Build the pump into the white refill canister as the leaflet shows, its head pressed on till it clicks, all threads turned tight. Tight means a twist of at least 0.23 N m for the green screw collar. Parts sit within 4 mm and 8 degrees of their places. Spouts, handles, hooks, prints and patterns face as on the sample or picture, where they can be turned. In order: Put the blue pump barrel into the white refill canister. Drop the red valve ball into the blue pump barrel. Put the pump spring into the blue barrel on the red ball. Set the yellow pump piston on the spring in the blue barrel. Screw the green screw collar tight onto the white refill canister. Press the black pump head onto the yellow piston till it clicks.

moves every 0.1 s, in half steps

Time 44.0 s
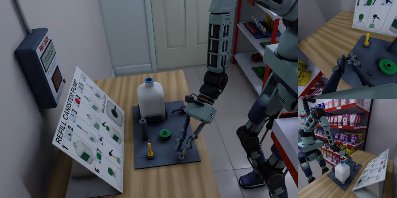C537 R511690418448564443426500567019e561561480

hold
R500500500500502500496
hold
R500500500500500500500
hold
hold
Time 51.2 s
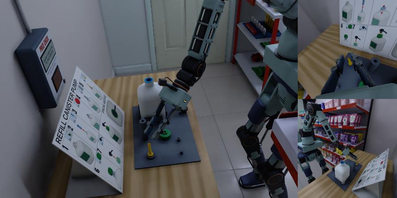C537 R486674426440561448435500576027e565555485

hold
R500500500
hold
hold
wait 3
R495512497
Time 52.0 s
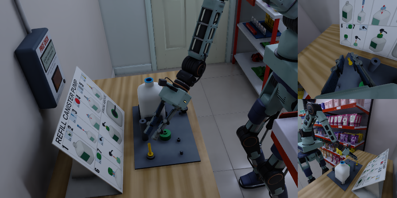C537 R486674426440561448435500576027e565555485

R491526492
R488536489
R488538489
R489532493
R494524494
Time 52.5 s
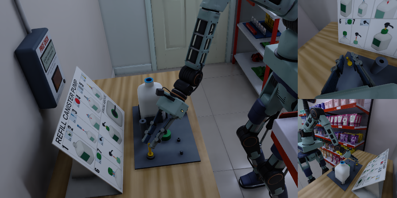C537 R483683423440561448435500576027e560562482

R497512497
hold
hold
R502500499500500500473
hold
R500500500
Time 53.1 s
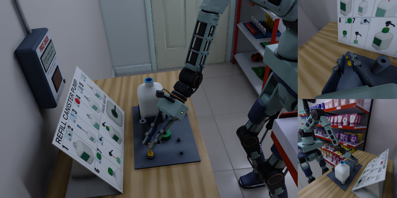C537 R483684423440561448435500576015e560564481

hold
hold
hold
hold
hold
R500486500
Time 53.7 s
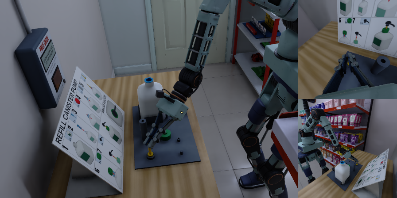C537 R482684423440561448435500576009e560564481

R501468502
R502442512500502500500
R502424527500504500500e536444535
R502420547500508500500
R502422566500512500500
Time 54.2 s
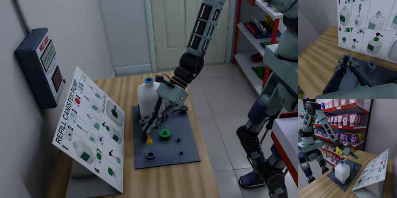C537 R483669429438561451437500578009e568552487

R503424575498514501500
R503426577500514500500
R503426577499514498500
R503428575499514498500
R504430578500514500500
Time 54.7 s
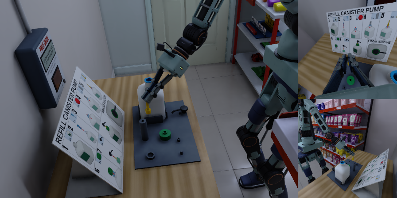C537 R484648449433561459448500586009e583537498

R503434583500514500500
R504448587500514500500e553472542
R504456593500516500500e549478541
R504472593500514500500
R503484587500512500500
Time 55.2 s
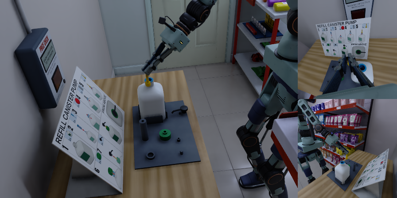C537 R485635471428561468460500592009e598529509

R502494566500510500500
R503500541500506500500
R500502519
hold
hold
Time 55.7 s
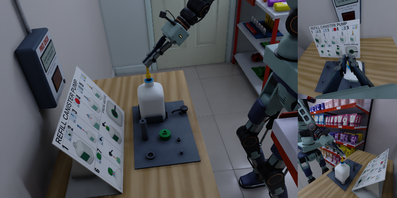C537 R486634484426561472465500594009e600529512

hold
hold
hold
hold
R500506500500502500500
R500514500
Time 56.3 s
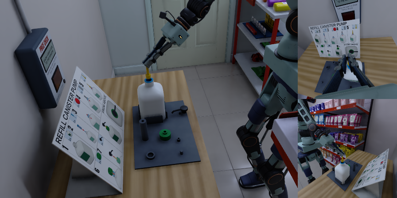C537 R486634484426561473465500594009e600529511

R500518500
R500518500
R500520500
R501524502
R503524501
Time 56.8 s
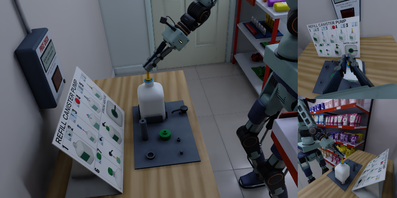C537 R486639484425561473466500594009e596530510

R500524500
R500518500
hold
hold
hold
R500510500
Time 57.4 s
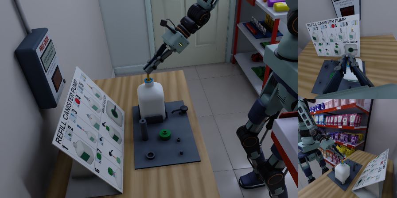C537 R486642484425561473466500594009e594531510

R500516500
R500518500
R502518499
hold
hold
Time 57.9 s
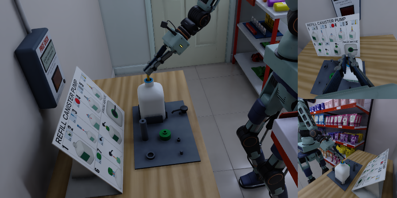C537 R486643484425560473466500594009e592532509

R500508500
R501502502501500497515
R503500501
R502500499
hold
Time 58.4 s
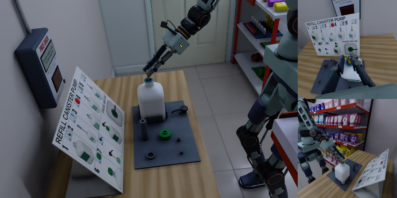C537 R486643484425561473466500594024e593532509

hold
hold
R500484500
R499470498500498500540
R502474493501492497500
R503486489503486497500
